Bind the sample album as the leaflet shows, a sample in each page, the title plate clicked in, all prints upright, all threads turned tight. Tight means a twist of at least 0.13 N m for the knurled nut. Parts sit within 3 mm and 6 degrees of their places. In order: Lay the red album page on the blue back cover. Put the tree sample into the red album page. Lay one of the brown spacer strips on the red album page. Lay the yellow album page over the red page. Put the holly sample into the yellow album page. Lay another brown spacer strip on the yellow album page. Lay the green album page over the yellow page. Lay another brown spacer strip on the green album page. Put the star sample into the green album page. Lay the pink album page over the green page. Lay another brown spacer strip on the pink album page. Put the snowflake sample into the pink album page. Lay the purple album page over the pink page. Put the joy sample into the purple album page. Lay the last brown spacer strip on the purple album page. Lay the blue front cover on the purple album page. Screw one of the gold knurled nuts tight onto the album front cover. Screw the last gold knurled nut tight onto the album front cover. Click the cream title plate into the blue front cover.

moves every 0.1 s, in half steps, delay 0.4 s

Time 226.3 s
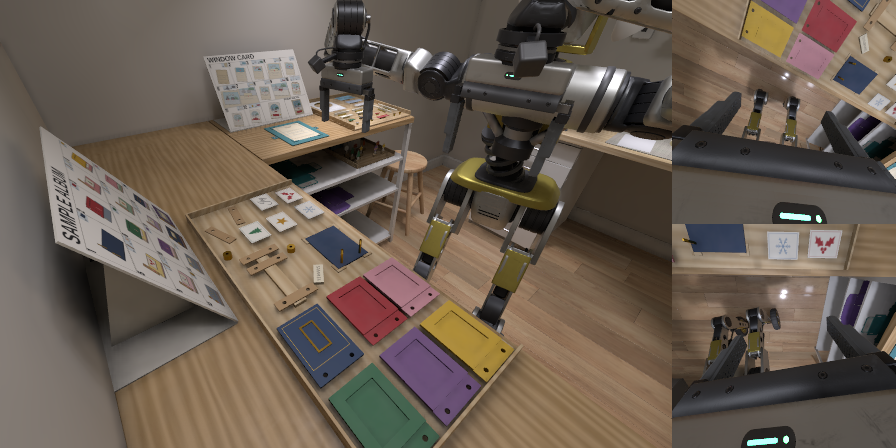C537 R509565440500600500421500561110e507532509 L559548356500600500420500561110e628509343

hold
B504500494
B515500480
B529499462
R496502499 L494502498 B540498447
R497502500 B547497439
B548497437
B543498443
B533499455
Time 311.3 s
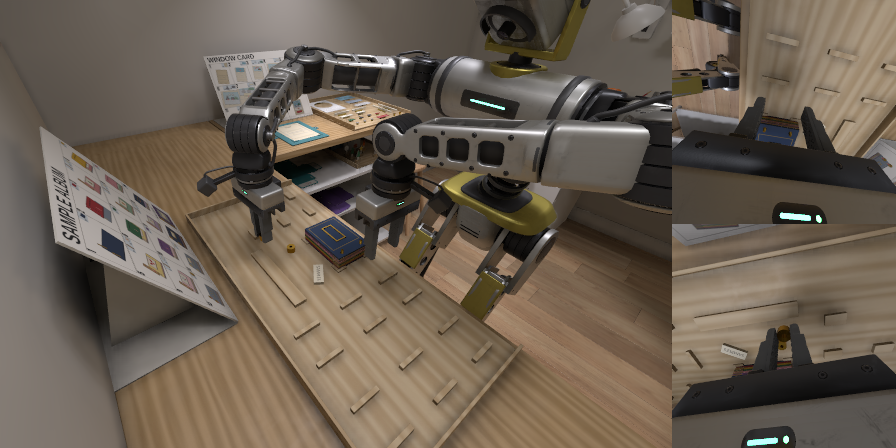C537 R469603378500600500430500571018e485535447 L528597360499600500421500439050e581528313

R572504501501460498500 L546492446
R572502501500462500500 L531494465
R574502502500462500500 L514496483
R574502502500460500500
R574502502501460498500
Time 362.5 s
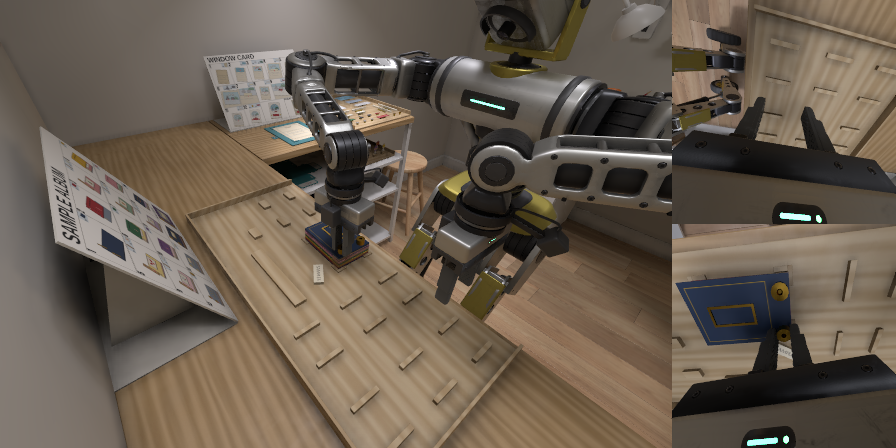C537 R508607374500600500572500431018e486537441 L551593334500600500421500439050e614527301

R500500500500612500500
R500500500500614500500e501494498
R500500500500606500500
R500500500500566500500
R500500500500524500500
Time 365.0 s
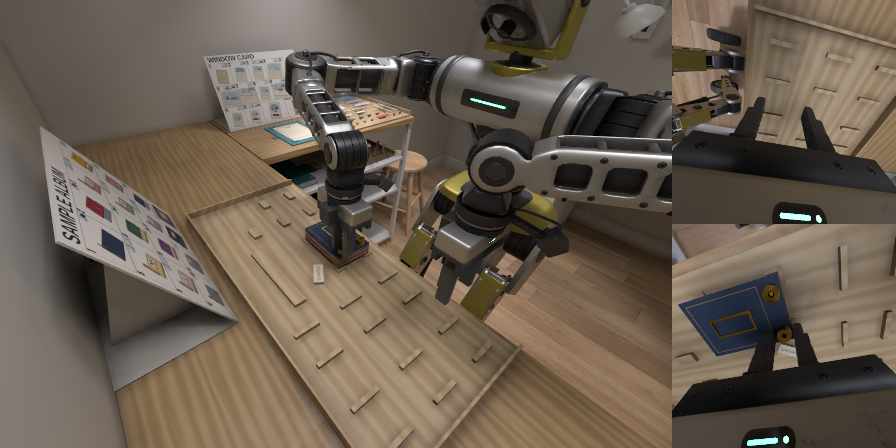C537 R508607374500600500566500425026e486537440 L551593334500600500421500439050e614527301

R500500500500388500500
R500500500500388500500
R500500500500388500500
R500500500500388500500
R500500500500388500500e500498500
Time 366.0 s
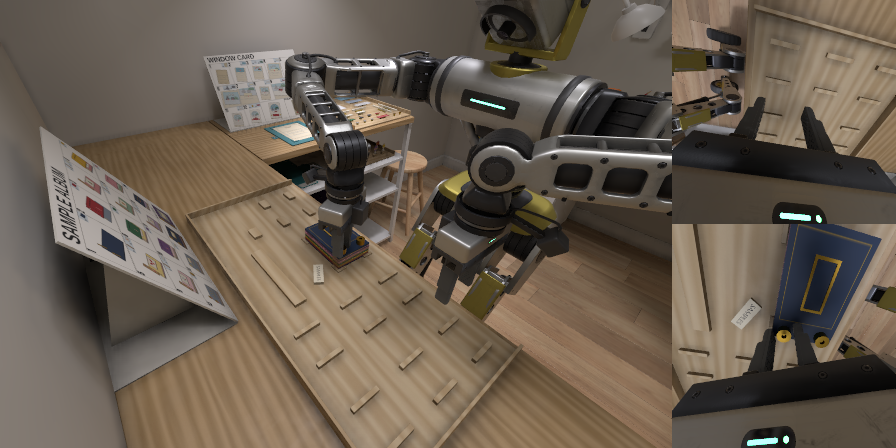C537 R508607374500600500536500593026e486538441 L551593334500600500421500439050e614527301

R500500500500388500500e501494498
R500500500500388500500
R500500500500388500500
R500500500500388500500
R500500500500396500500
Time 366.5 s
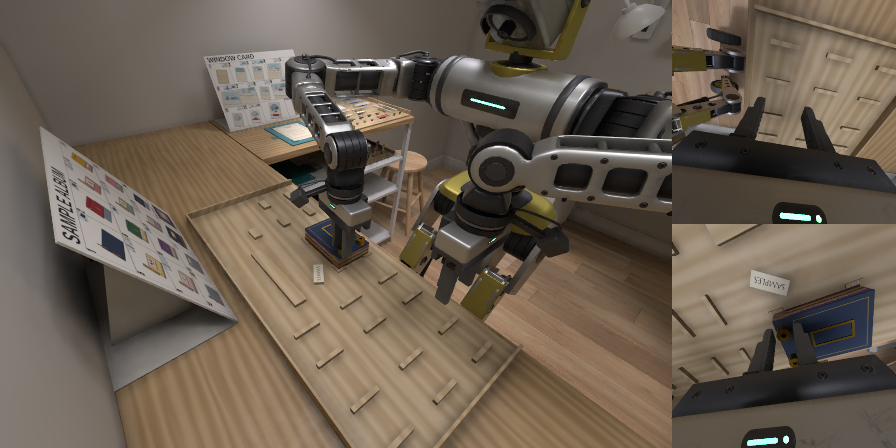C537 R508607374500600500439500579026e486539441 L551593334500600500421500439050e614527301

R500500500500434500500
R500500500500474500500
hold
R500500500500500500483
hold
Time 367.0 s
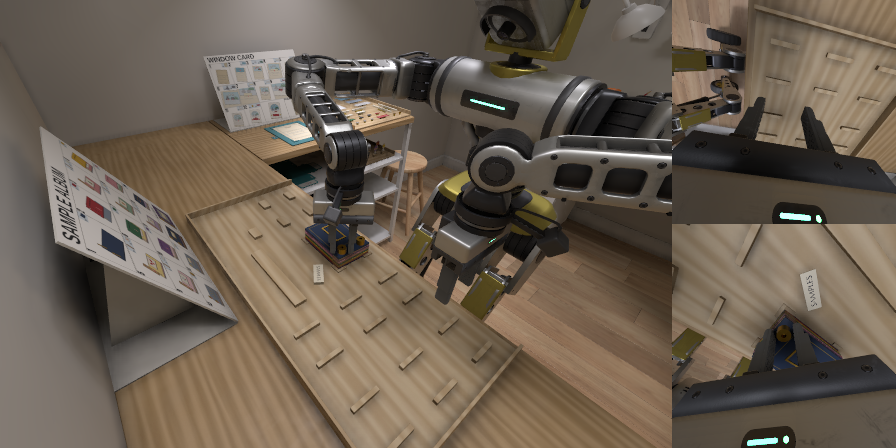C537 R508607374500600500400500495026e486539441 L551593334500600500421500439050e614527301

hold
hold
R500500500500508500500
R500500500500546500500
R500500500500588500500
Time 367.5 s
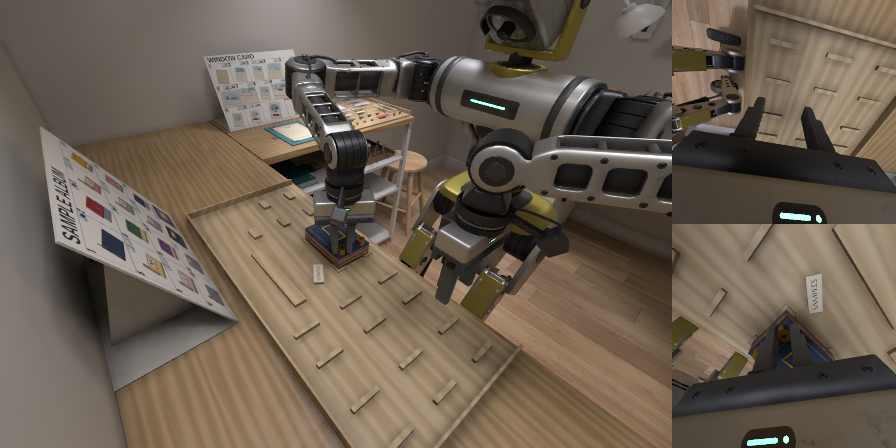C537 R508607374500600500401500490018e486539441 L551593334500600500421500439050e614527301

R500500500500608500500e500496500
R500500500500610500500
R500500500500612500500
R500500500500612500500
R500500500500612500500e501494498
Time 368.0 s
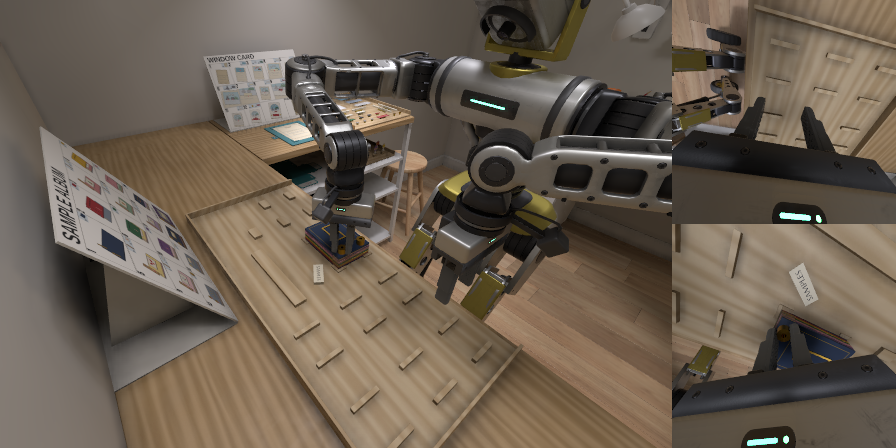C537 R508607374500600500405500532018e486539441 L551593334500600500421500439050e614527301

R500500500500612500500
R500500500500612500500
R500500500500612500500
R500500500500612500500
R500500500500612500500
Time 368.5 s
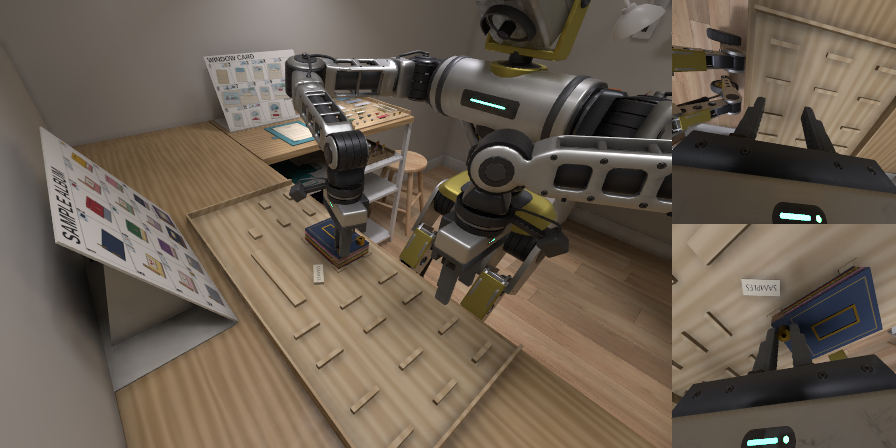C537 R508607374500600500478500598018e486539441 L551593334500600500421500439050e614527301

R500500500500612500500e501492498
R500500500500612500500
R500500500500612500500
R499500502500612500500
R500500500500612500500
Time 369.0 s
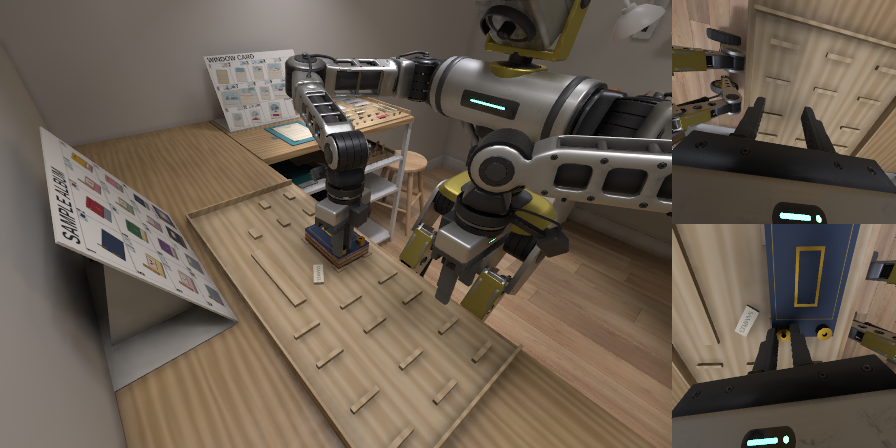C537 R508607374500600500572500570018e486539441 L551593334500600500421500439050e614527301

R500500500500612500500
R500500500500612500500
R500500500500612500500e501494498
R500500500498612499500
R502500501498612499500
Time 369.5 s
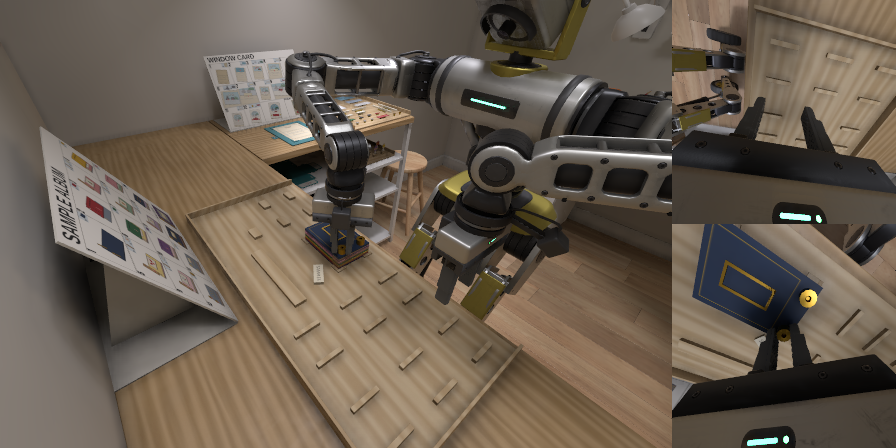C537 R508607374500600500597500475018e486538441 L551593334500600500421500439050e614527301

R500500500500612500500
R500500500500612500500
R500500500500614500500e501494498
R500500500500614500500
R500500500500612500500
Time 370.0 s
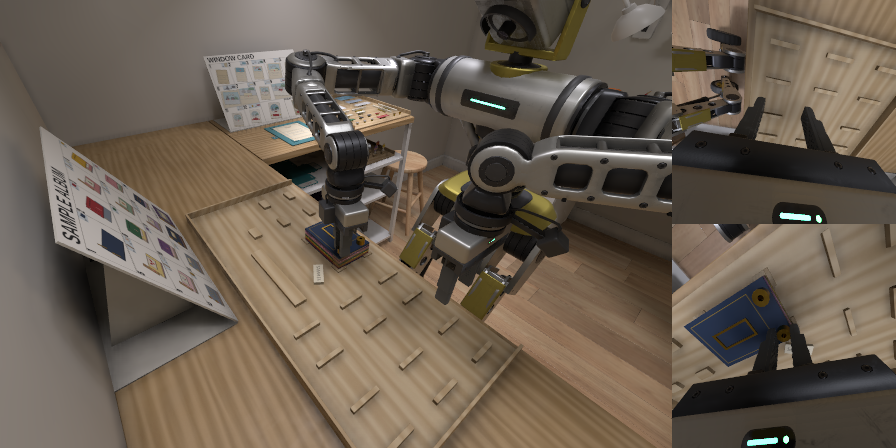C537 R508607374500600500529500404018e486537441 L551593334500600500421500439050e614527301

R500500500500604500500
R500500500500566500500
R500500500500526500500
hold
hold
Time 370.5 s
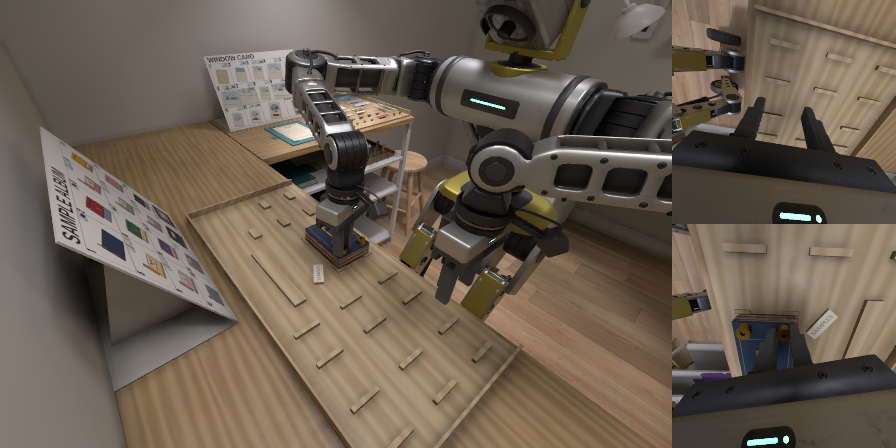C537 R508607374500600500433500426018e486536440 L551593334500600500421500439050e614527301

R500500500500498500510
R500500500500498500508
R500500500500492500500
R500500500500456500500
R500500500500414500500e500498500
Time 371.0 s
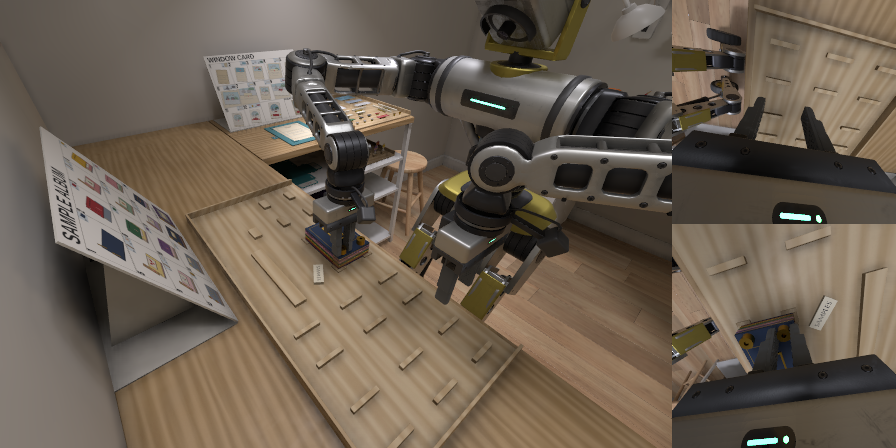C537 R508607374500600500420500441020e486536440 L551593334500600500421500439050e614527301

R500500500500392500500
R500500500500388500500
R500500500500388500500
R498500499500388500500
R500500500500388500500
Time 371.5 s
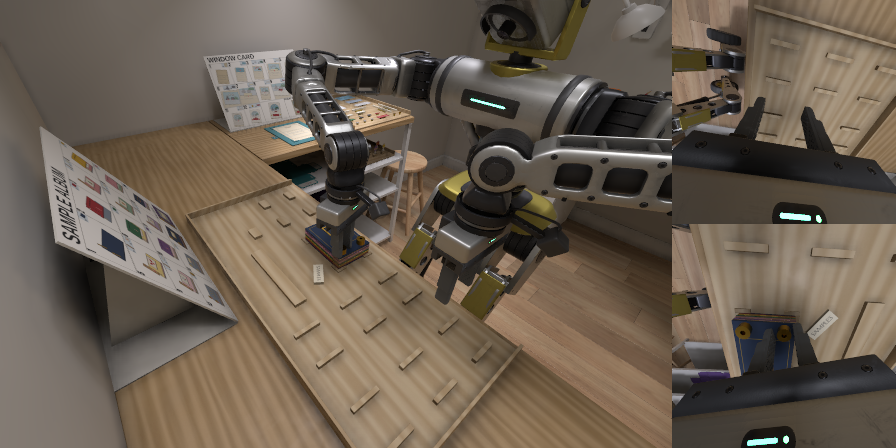C537 R508607374500600500451500413026e486536440 L551593334500600500421500439050e614527301

R500500500500388500500e501496498
R500500500500388500500
R500500500498388499500
R500500500498388499500
R500500500500388500500
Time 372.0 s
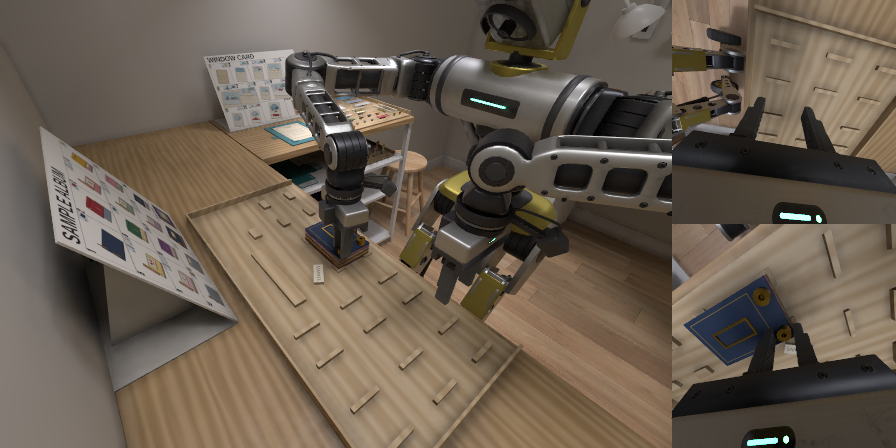C537 R508607374500600500549500413026e486538440 L551593334500600500421500439050e614527301

R500500500500386500500
R500500500500386500500
R500500500500388500500
R500500500500388500500e501494498
R500500500500388500500
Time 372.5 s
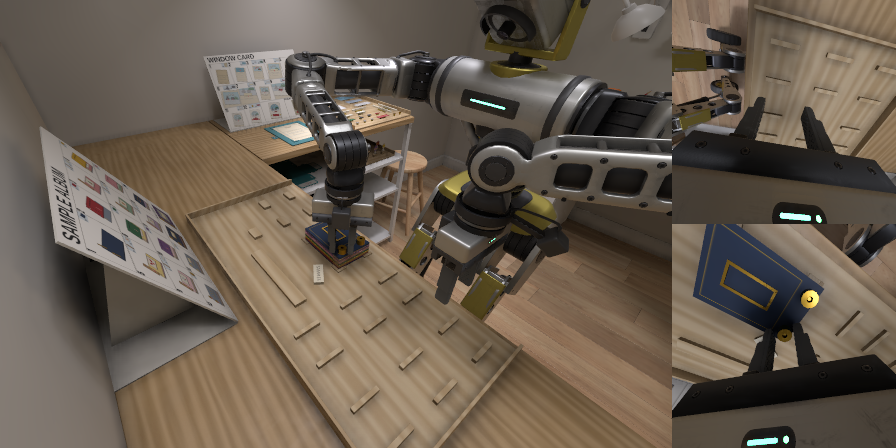C537 R508607374500600500600500497026e486538441 L551593334500600500421500439050e614527301

R500500500499388502500
R502502501500388500500
R500500500500388500500
R500500500500388500500
R500500500500388500500
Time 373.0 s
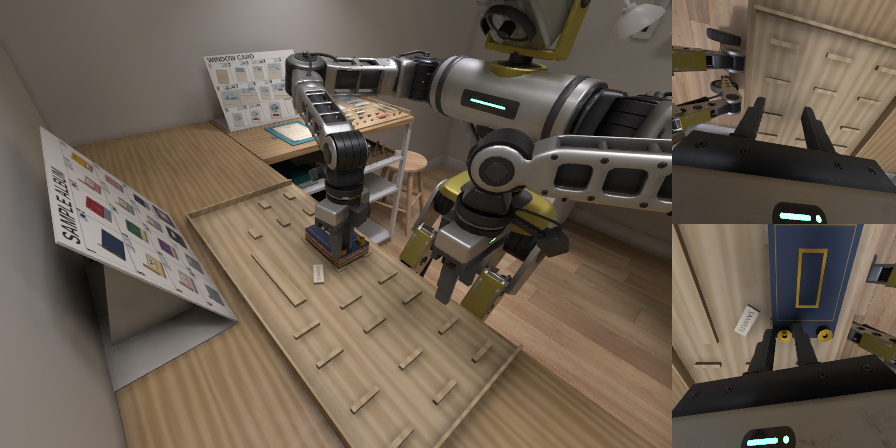C537 R507607374500600500562500578026e486538441 L551593334500600500421500439050e614527301

R500500500500388500500
R498500499500388500500e500498500
R500500500500388500500
R500500500500388500500
R500500500500388500500
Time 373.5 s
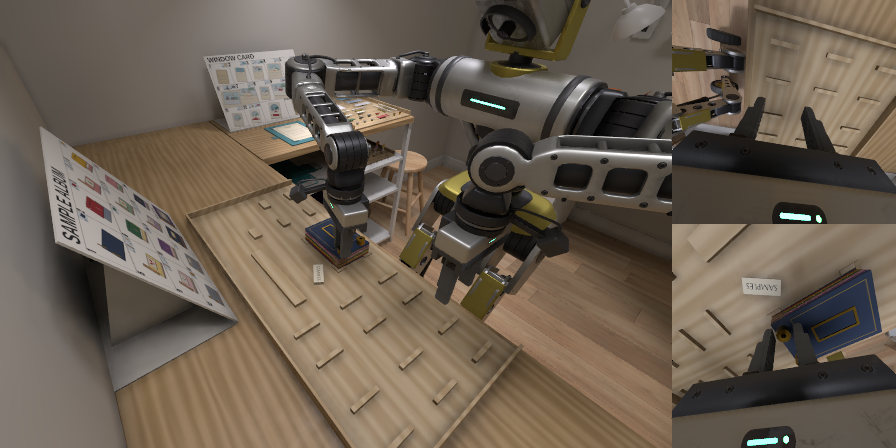C537 R508608374500600500456500590026e486539441 L551593334500600500421500439050e614527301

R500500500500396500500
R500500500500434500500
R500500500500474500500
hold
R500500500500500500483
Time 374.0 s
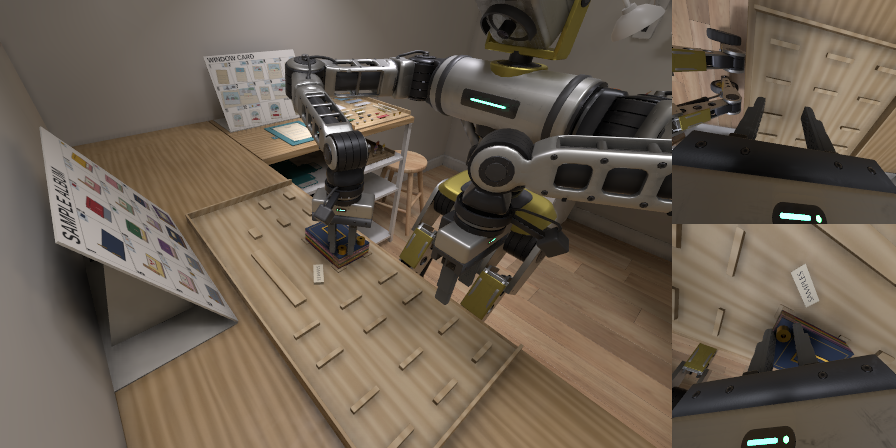C537 R508607374500600500400500510026e486539441 L551593334500600500421500439050e614527301

hold
hold
hold
R500500500500508500500
R500500500500546500500e501492498
